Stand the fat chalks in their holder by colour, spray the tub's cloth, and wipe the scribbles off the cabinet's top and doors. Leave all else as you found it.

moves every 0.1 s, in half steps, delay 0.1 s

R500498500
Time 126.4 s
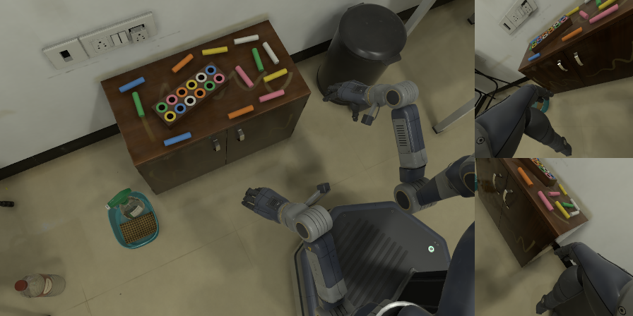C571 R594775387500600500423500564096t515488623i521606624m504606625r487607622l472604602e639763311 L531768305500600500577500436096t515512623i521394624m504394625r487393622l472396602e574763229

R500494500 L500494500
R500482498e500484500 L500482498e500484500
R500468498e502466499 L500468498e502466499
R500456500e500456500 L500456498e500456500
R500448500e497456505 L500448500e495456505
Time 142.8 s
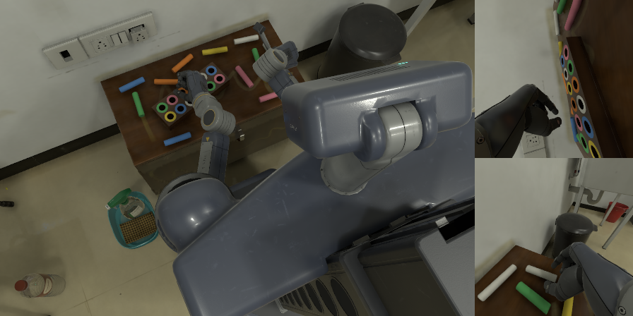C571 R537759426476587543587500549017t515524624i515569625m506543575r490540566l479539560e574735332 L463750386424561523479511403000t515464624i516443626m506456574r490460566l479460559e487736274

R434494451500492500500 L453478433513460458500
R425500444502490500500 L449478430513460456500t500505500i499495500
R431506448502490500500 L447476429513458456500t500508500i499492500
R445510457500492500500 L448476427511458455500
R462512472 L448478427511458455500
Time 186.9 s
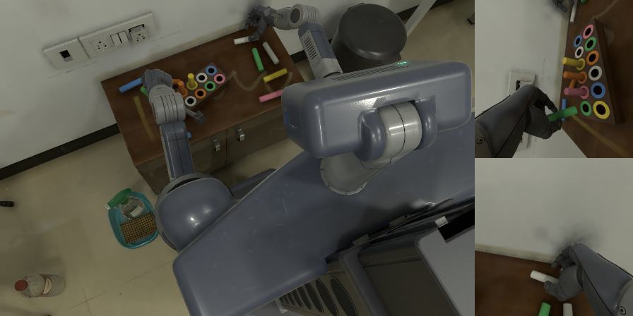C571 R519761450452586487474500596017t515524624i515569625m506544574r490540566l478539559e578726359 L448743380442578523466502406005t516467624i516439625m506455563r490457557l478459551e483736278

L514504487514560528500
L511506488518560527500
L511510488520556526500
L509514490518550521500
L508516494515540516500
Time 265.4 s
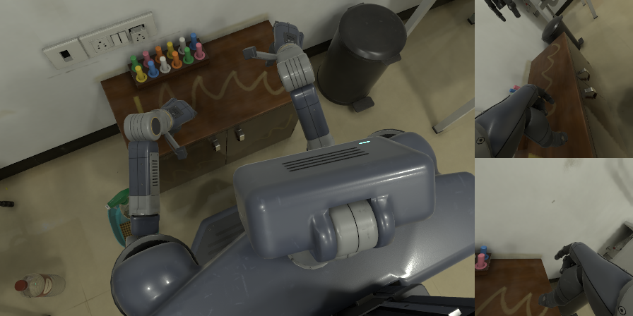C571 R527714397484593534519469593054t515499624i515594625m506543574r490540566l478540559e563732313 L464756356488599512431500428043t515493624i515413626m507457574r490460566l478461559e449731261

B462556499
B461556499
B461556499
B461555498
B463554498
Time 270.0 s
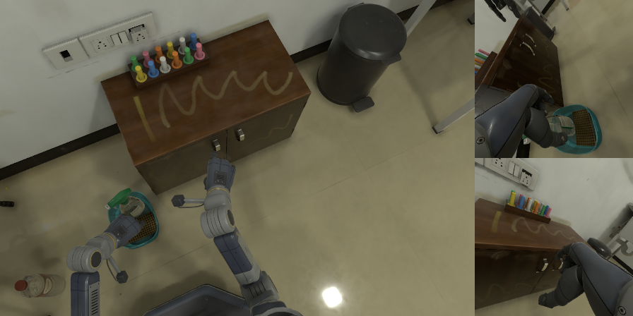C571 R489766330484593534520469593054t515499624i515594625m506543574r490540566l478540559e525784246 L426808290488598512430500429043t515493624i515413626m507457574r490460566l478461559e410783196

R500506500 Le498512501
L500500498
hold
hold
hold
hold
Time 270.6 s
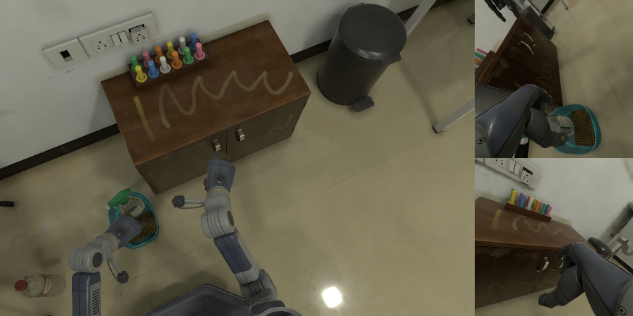C571 R489767330484593534520469593054t515499624i515594625m506543574r490540566l478540559e525786247 L426809290488599512430500429043t515493624i515413626m507457574r490460566l478461559e410784196

R500500498 Lt500502500i500497500m499500503r500500501
Lt500507501i502492501m499496520r500503510l501501503
Lt500511500i504486499m498476541r498493536l501501523
Lt500512499i505486498m498454543r497463553l497480545
Lt500509499i504492499m499444527r495437541l493443540
Lt500507499m500461509r498448517l492438517
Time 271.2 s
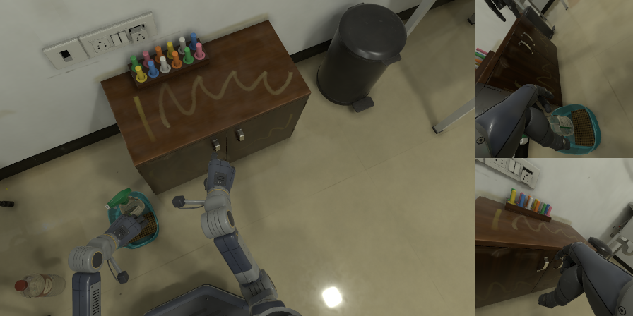C571 R489767330484593534520469593054t515499624i515594625m506543574r490540566l478540559e525786246 L426809290488599512430500429088t515508624i520396624m504413625r487425622l476438607e410784196

Lt500505499i501499500m500483501r501475501l496463498
Li500499499m500494499r502488498l500486494
R498500500 L500500500t500499500i499500500m500499499r501494499l500495497
R484504496503506505500 L497514503500502500500i499500500r500496499
R467512492504512509500 L496530507498506500500t500498501i500502500m500503500r500502500l500501501
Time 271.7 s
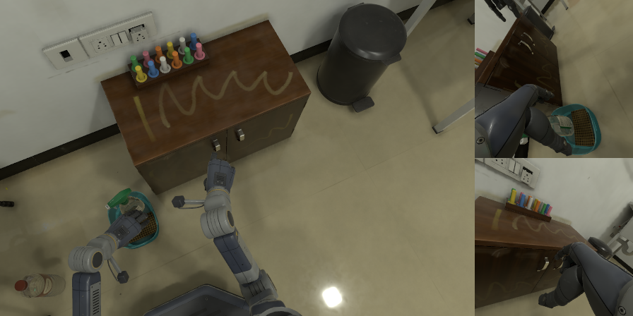C571 R488767330484592535522469592054t515499624i515594625m506543574r490540566l478540559e524786246 L426810291488599512429500429096t515510623i520396625m504395625r488395622l472400605e410784196

R444522486507518514500 L493548513499510498500t500493501i501504500m500506500r500504500
R426528484508524516500 L489562518499514498500t500490501i501507500m500509500r500507500l500504502
R416530481510526519500 L486574521497516497500t500494501i500504500m500501500r500507500l500502501
R418530482510526519500 L486580523497518497500t500494501i500504501m500501501r500507500l500503502
R434524486508522516500 L486578521497518497500t499495500i500506500m500507500l500504502
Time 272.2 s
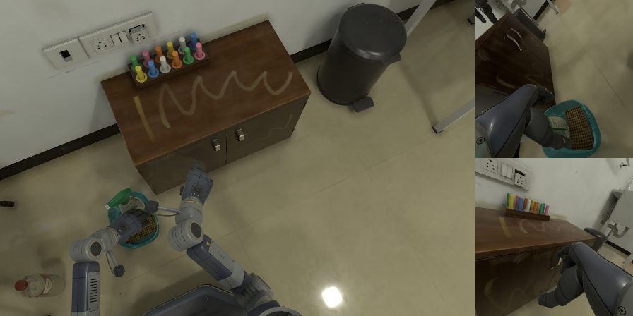C571 R469775326479586546545468583054t515499624i515594625m506543574r490540566l478540559e520786244 L423828296492599510421500439084t515501625i521404626m504401625r488404622l472404607e407782201

R451516488505516514500 L487572517499514498500t500491499i500511500m500512500r500510500l500509502
R473508493502508509500 L490556514499512498500t500492499i500510500m500512500r500511500l500510502
L493540511498508500500t500495500i500499500m500506500r500506500l500506501
L496520507500504500500t500497500i500502500m500502500r500505500l500503500
Li500502500m500502500r500502500
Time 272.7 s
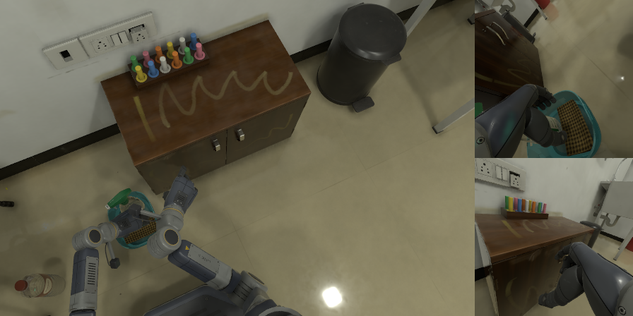C571 R462777325477584549554469578054t515499624i515594625m506543574r490540566l478540559e517785245 L421842299495599509415500447062t515491625i521413626m504414625r488416622l472416609e406779209

Lt500497500m500504500r500502500
Li500504500m500504500
Lt500496500i500502500m500501500
Lt500499500m500501500
Lt500498500i500501500m500501500
Lt500501500
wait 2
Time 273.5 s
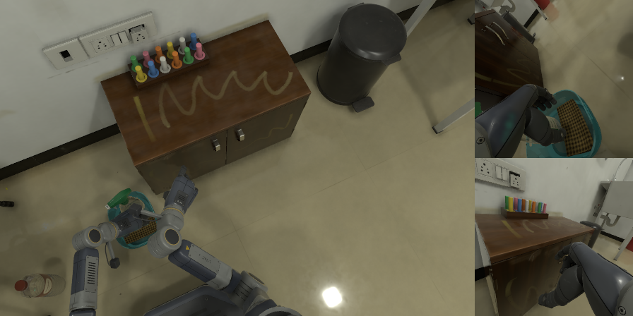C571 R462777325477584549553469579054t515499624i515594625m506543574r490540566l478540559e517785245 L421842299495599509415500447054t515487624i521418626m504419625r488418622l473416609e406779209

L500516500
L502534500
L502550500500498500500
L500562502
L500562500500498500500
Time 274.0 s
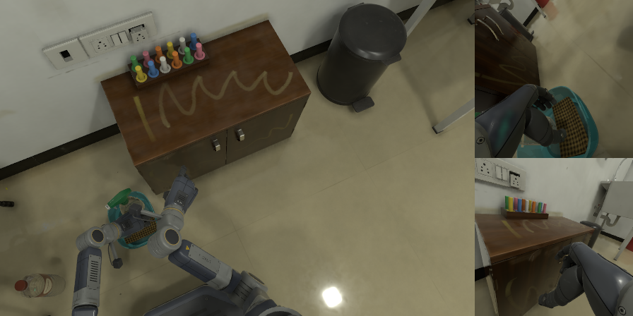C571 R462777325477584549553469579054t515499624i515594625m506543574r490540566l478540559e517785245 L421853300495599509416500447054t515488624i521419626m504419625r488418622l473416609e407778212

L500554500
L500542500
L500532500
L500522500
L500516500
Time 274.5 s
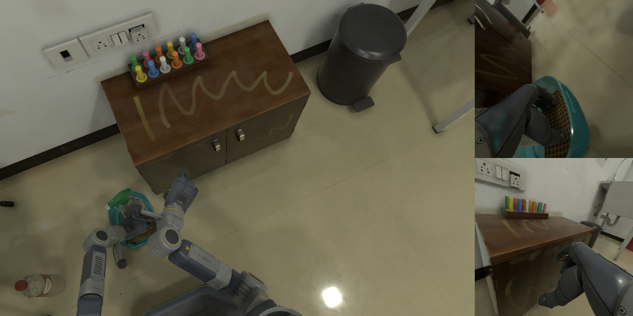C571 R462777325477584549553469579054t515499624i515594625m506543574r490540566l478540559e517785245 L421864300495600508416500446054t515488624i521419626m504419625r488418622l473416609e410775218

hold
hold
L500500498
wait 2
L500502498i500500499
hold
L500502500
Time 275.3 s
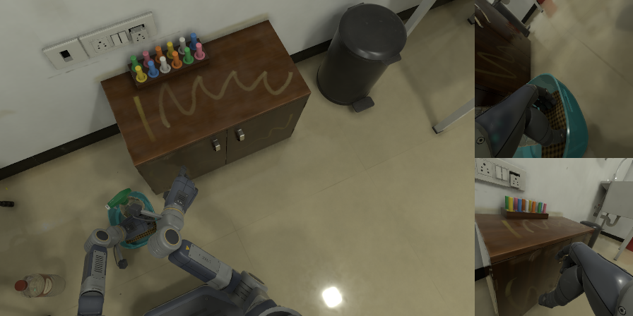C571 R462777325477584549553469579054t515499624i515594625m506543574r490540566l478540559e517785245 L421865300495599509416500446054t515488624i521419625m504419625r488418622l473416609e411774220

Lt500496500i500504500m500504500r500504500l500505500
L500502498t500495500i500505501m500505500r500505500
Li500505501m500505500r500505500l500506500
Lt500496500i500505500m500505500r500505500l500506500
L499504498500498502500t500496500i500505500m500505500r500505500l500506500
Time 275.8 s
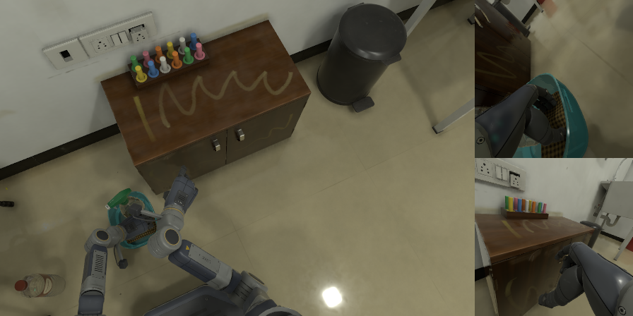C571 R462777325477584549553469579054t515499624i515594625m506543574r490540566l478540559e517785245 L421865300495599509416500446046t515484625i521422626m504424625r488423622l472423609e411774220

Lt500496500i500505500m500505500r500506500l500505500
Lt500495500i500505500m500505500r500506500l500505500
Lt500495500i500505500m500505500r500506500l500505500
Lt500495500i500505500m500505500r500506500l500505500
Lt500495500i500505500m500505500r500506500l500505500
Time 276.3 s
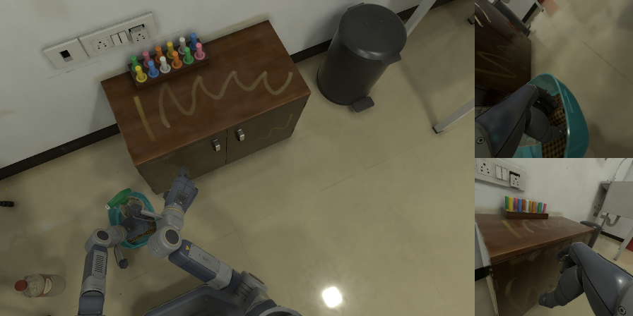C571 R462777325477584549553469579054t515499624i515594625m506543574r490540566l478540559e517785245 L421865300494599509416500445034t515479625i521428625m504432625r488432622l472432609e411774220

Lt500494500i500505500m500505500r500506500l500505500
Lt500494500i500505500m500506500r500506500l500505500
Lt500494500i500505500m500506500r500506500l500505500
Lt500493500i500505500m500506500r500506500l500505500
Lt500493499i500505500m500506499r500506499l500505500
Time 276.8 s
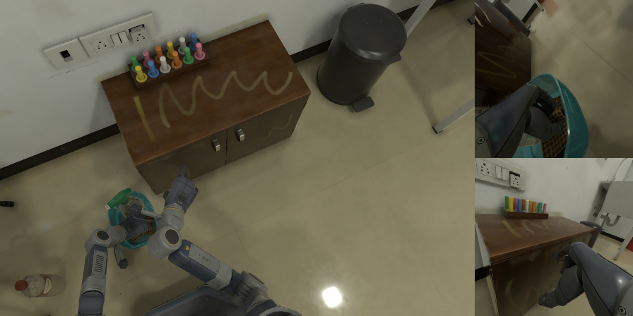C571 R462777325477584549553469579054t515499624i515594625m506543574r490540566l478540559e517785245 L421865300494599509416500445020t515472625i521435625m504440626r488442622l472440609e411774220

Lt500492499i501506500m500507499r500506499l501505500
Lt501493499i501506500m500507499r500505500l501505500
Lt501493500i500506500r500505500l500505500
L499504496t501498499i500507499m500507499r500505500l500505500
Li500507499m500502499l500504500
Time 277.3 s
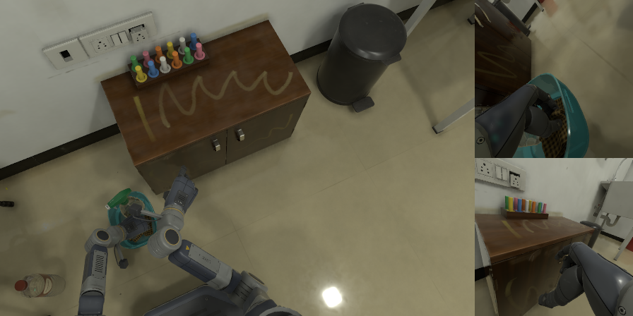C571 R462777325477584549553469579054t515499624i515594625m506543574r490540566l478540559e517785245 L421865300494599509416500445010t515468626i521441626m504445626r488450622l472448609e411774220

L499504496i500507500
Li500507499
Lt501489498i499505498m500504499
Lt502476493i499510495m501508497
Lt504465486i498516492m501511495
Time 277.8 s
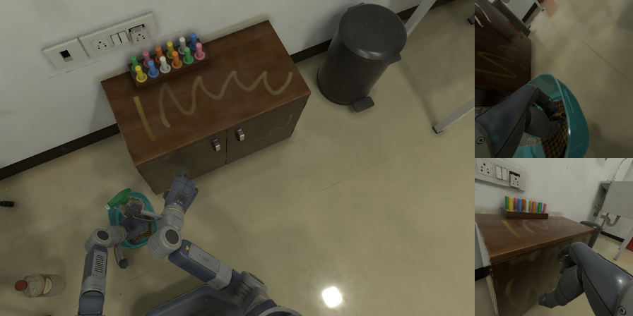C571 R462777325477584549553469579054t515499624i515594625m506543574r490540566l478540559e517785245 L421865300494599509416500445007t515469625i521446626m504447626r488453622l472451609e411775220

Lt504463483i498519491m501512494
hold
hold
Lm502513494
Lt503465483
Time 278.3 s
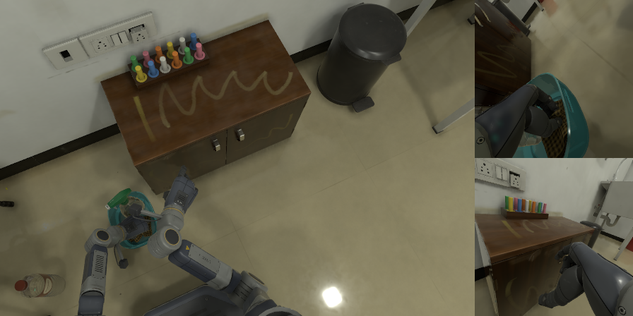C571 R462777325477584549553469579054t515499624i515594625m506543574r490540566l478540559e517785245 L421865300494599509416500445004t516465625i523446626m503446626r488452622l472451609e411774220

hold
hold
Lm499514493
hold
L501498496
L501488496i496520491
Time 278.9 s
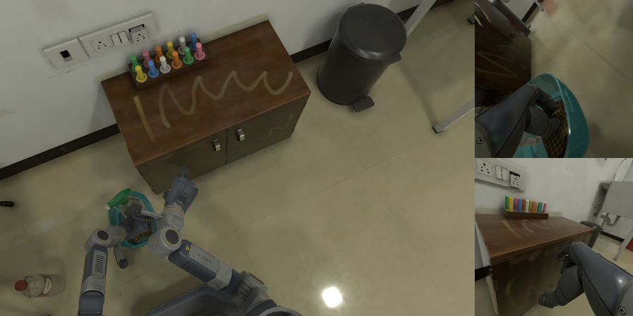C571 R462777325477584549553469579054t515499624i515594625m506543574r490540566l478540559e517785245 L421865300494599509416500445004t517465625i523446626m503447627r487452622l472451609e411775219

L501472496t503464483
L501454496
L501436496
L503422497
L498412493m502514493
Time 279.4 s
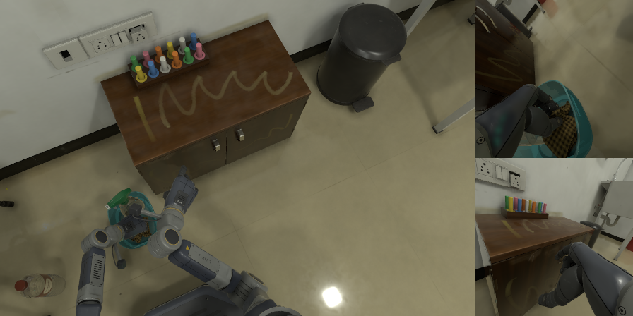C571 R462777325477584549553469579054t515499624i515594625m506543574r490540566l478540559e517785245 L421853299494599509416500445003t517465624i523446626m503447627r488452622l472451609e408779210

L490408489
R493504494501502504500 L479412485
R481512487502502509500 L466418481
R464522479500504516500 L452428478
R449530471500506525500 L442436477499498498500
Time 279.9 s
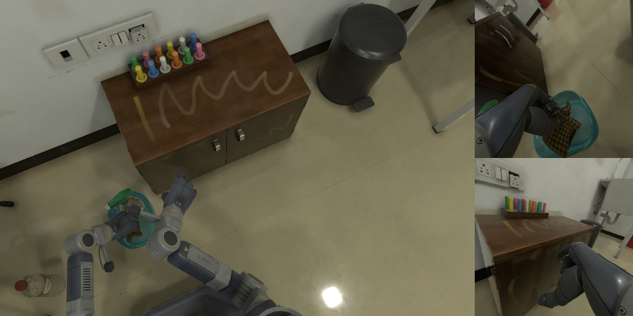C571 R459779323473582550556471578054t515499624i515594625m506543574r490540566l478540559e516785244 L415830295494599509416500445003t517465624i523446626m501447627r488453622l472451609e404780203

R439536464499506529500 L439442481499492498500
R434540459500506533500 L444444486499486498500e475490494
R430542458500506535500 L452448494497482497500
R428544457500506535500 L460450503495476497500
R432540460500506533500 L467450510495470497500
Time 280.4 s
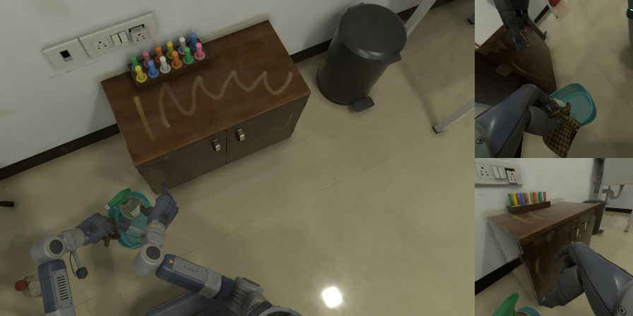C571 R440789313454572552566489574054t515499624i515594625m506543574r490540566l478540559e514786242 L400815291496600507423501436003t517465624i523446626m501447627r488453622l472451609e399778202

R437536464501506531500 L474452514495466495500
R450530469500506525500 L478456515495468495500
R463524476500504518500 L480462514495472495500
R477514486501502513500 L485468513497478497500
R491504494501500506500 L487474509498484500500
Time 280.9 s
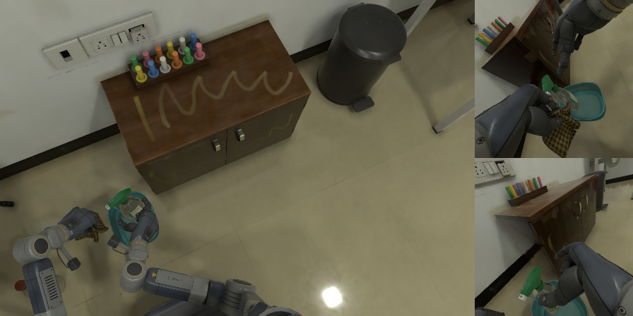C571 R426798305441560555571505571054t515499624i515594625m506543574r490540566l478540559e510785241 L394804295500600501444500417003t516464624i523446626m501447627r488453622l472451609e396776205

L495484505498490500500
L498494501
L500498500500498500500
hold
hold
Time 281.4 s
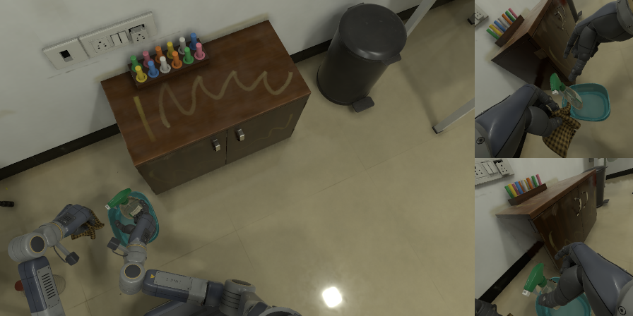C571 R425798305440559555570506571054t515499624i515594625m506543574r490540566l478540559e510785241 L392801296500600500450500413003t516464624i523446626m501447627r488453622l472451609e396775206

R500500502i500499500
R495510505
R489522512i500498500
R481536518t500502500
R476548523t500503500i500498500
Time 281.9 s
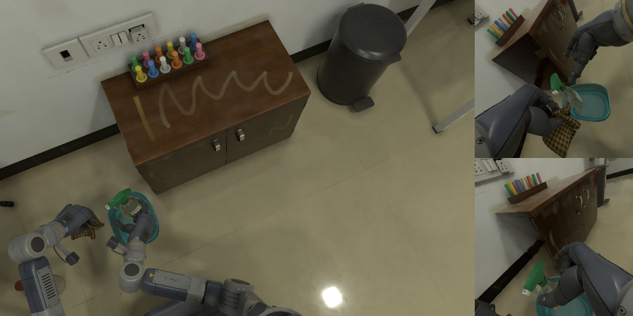C571 R423803307440559555571506571053t515500624i515593625m506543574r490540566l478540559e508784242 L392801296500600500450500413003t516464624i523446626m501447627r488453622l472451609e396775206

R475550525t500504501i500494501m500500499
R476548523t500502500i500497500m499500500e476486523
R476542521t500504500i500495500
R478536521t501511500i501489500m500500498r500500497l501500498
R479528519t500502499i500499500m501500500r500500501l501500501
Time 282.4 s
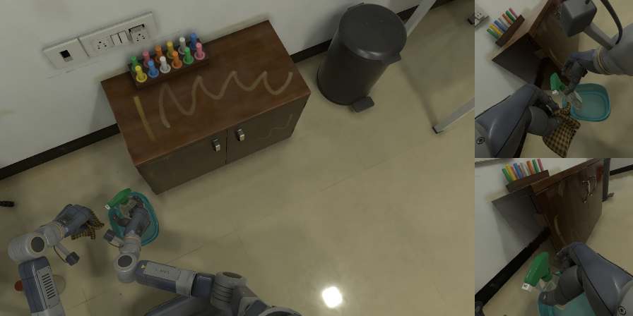C571 R416815313440559555571506571045t515505625i515586625m506543574r490540566l478540559e501780247 L392801296500600500450500413003t516464624i523446626m501447627r488453622l472451609e396775206

R481522518t500506500i500494500m501500499r500500499l501500500
R486518513t500498500i500504500m500500501r500500501l500500501
R490512508t500498500
R497506505498500500500
R500500502i500502500
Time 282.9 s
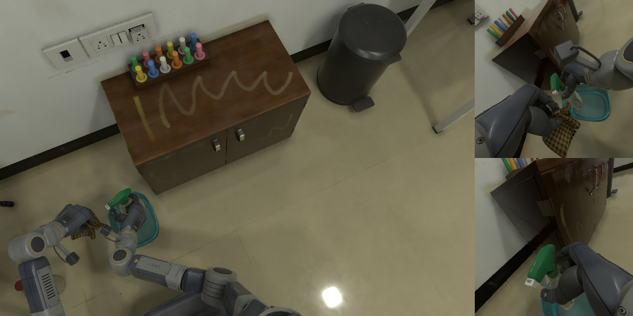C571 R412820317440559555570506571041t515508625i515585626m506543574r490540566l479539559e496777249 L392801296500600500450500413003t516464624i523446626m501447627r488453622l472451609e396775206

hold
Rt500504500i500496500
Rt500512500i500489500
Ri500489500
Rt500498500i500488500
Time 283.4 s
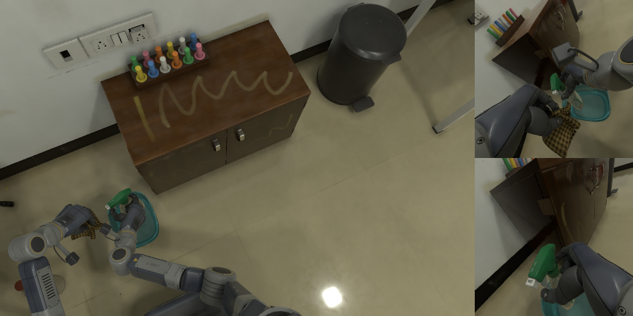C571 R412820317440559554570506571033t515513625i515580626m506543574r490540566l479539559e496777249 L392801296500600500450500413003t516464624i523446626m501447627r488453622l472451609e396775206

Rt500509499i501489499m500500499r500500499
Rt502525495i503478495m500500497r500500497l500500498
Rt502526496i502481496m500500498r500500498
Rt501505500i500495500m500500501r500500501l501500500
Rt500491501i499504501l500500502
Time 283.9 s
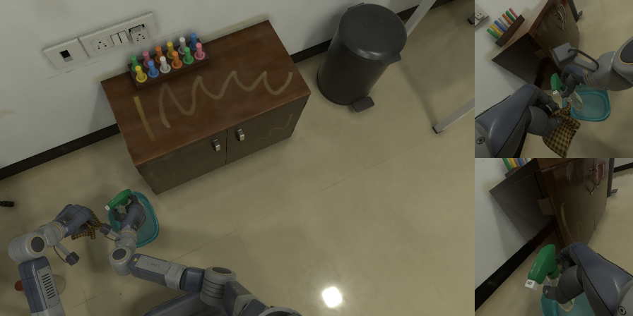C571 R412821317441559554571506571025t515519624i516574625m506543572r490540564l478540557e496777249 L392801296500600500450500413003t516464624i523446626m501447627r488453622l472451609e396775206

Rt500490500i500504500
Rt499495500i500503500
Rt500495500i500504500
Rt500493500i500510499m500500501
Rt500493500
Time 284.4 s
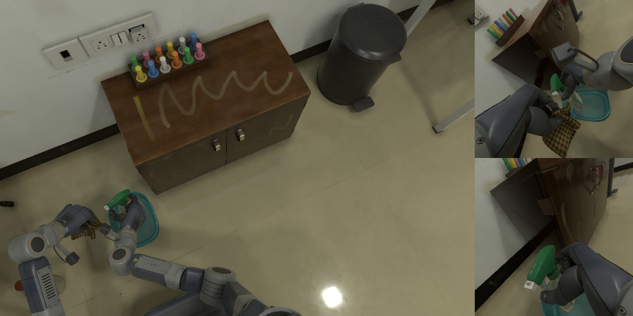C571 R412820317440559554570506571045t515504625i515583626m506543574r490540566l478540559e496777249 L392801296500600500450500413003t516464624i523446626m501447627r488453622l472451609e396775206

Rt500504500i500496500
Rt500511500i500488500
Ri500488500
Rt500497500i500488500
Rt500503500i500495500
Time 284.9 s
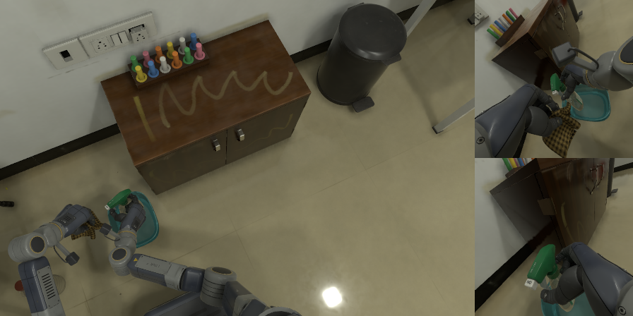C571 R412820317440559554570506571036t515509625i515576626m506543574r490540566l478540559e496777249 L392801296500600500450500413003t516464624i523446626m501447627r488453622l472451609e396775206

Rt502519498i502485496m500500498r500501498l501500498
Rt503535494i503476492m500500497r500500497
Rt503537493i504471490m500500497r500500497l501500497
Rt502522496i503480494
Rt500501500i501496499m500500501r500500501l500500501
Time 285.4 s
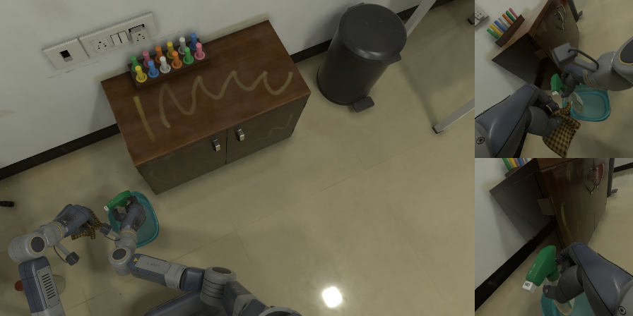C571 R412821317440559554571506571021t515519624i516568624m506543571r490540563l479540557e496777249 L392801296500600500450500413003t516464624i523446626m501447627r488453622l472451609e396775206

Rt499491501i499504501m500500502
Rt500492500i500504500
Rt500497500i500501500
Rt500497500i500502500
Rt501494500i500513501m500500501r500500501l500500501
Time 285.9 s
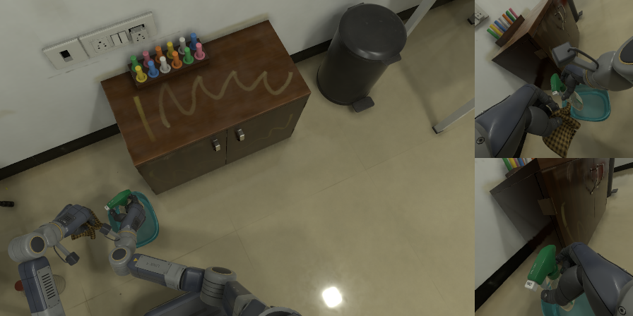C571 R412820317440559554570506571037t514507624i515576625m506543573r490540564l479540558e496777249 L392801296500600500450500413003t516464624i523446626m501447627r488453622l472451609e396775206

Ri500512500r500500502
Rt501499500
Rt500503500
Rt500504500i500495500m500500501l500499501
Rt500511500i500487500
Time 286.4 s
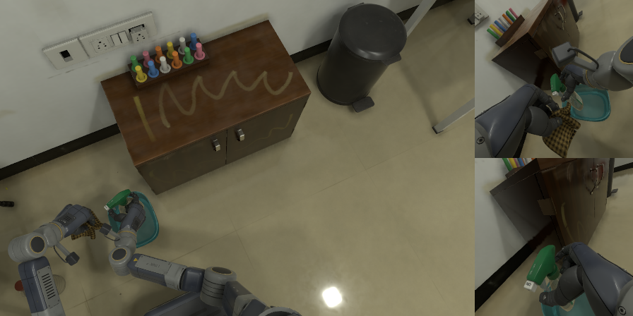C571 R412820317440559554570506571046t515504625i515587625m506543574r490540566l479539559e496777249 L392801296500600500450500413003t516464624i523446626m501447627r488453622l472451609e396775206

Rt500511500i500487500
Rt500498500i500488500
Rt500503500i500495500
Rt502519498i502485497m500500497r500500498l501501498
Rt503535494i503475493r500500497
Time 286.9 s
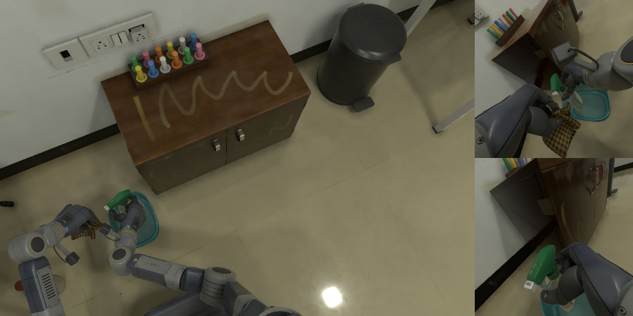C571 R412820317440559554570506571034t515510625i515574625m506543574r490540565l479539559e496777249 L392801296500600500450500413003t516464624i523446626m501447627r488453622l472451609e396775206

Rt503537492i504470490m500500497r500500497l501501497
Rt502522495i502479494m500500498
Rt500501500i500496499m500500501r500500501l500500501
Rt500492501i500504501r500500502
Rt500493501i500505501
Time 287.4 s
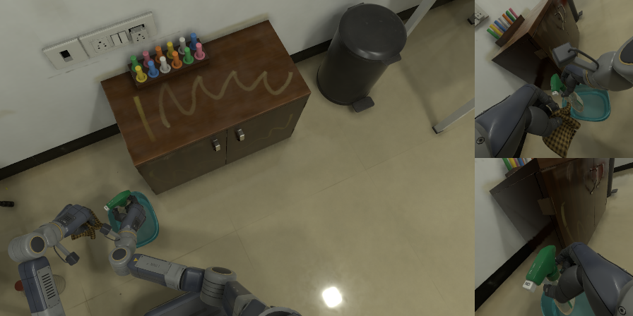C571 R412820317440559554570506571033t515511625i515575625m506543572r490540564l479540558e496777249 L392801296500600500450500413003t516464624i523446626m501447627r488452622l472451609e396775206

Rt499497500i500502500
Rt500498500i500503500
Rt500489499i500515499m500500501r500500501
Rt501487499i500515500l500499501
Rt501492500m500500501
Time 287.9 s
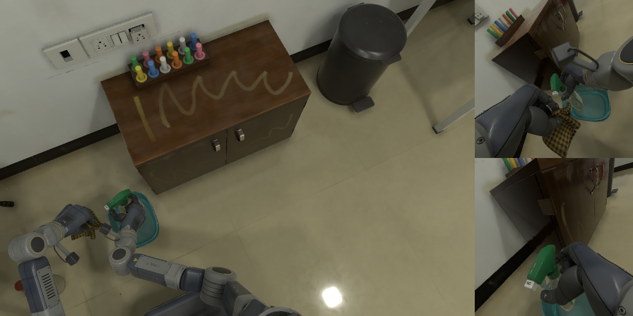C571 R412820317440559554570506571051t515500624i515589625m506543573r490540565l479539559e496777249 L392801296500600500450500413003t516464624i523446626m501447627r488452622l472451609e396775206

Rt501501500m500500501l500500501
Rt500504500
hold
hold
hold
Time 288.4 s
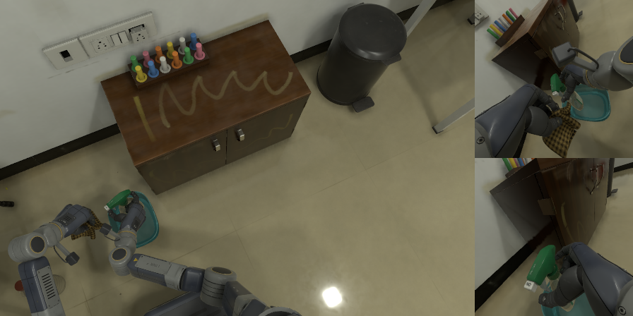C571 R412820317440559554570506571052t515501624i515593626m506543574r490540566l479539560e496777249 L392801296500600500450500413003t516464624i523446626m501447627r488452622l472451609e396775206

R499498498t500503500i500497500
R497498497502502500500t500507501i500494501l500500499
R497498495t500504500i500498500l501500500
Rt500505500i500496500
R500498498500502502500t501516499i501484499m500500498r500500498l500500498
